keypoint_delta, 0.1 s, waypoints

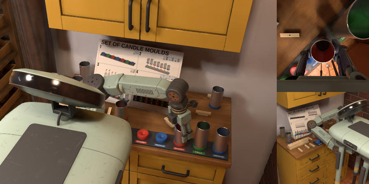R 208 949 987, 18 98 11, 53 0 -85, 53. Camera 1017, 2 60 80, 100 -3 0

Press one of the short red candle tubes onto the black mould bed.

R501498500504500489492500511
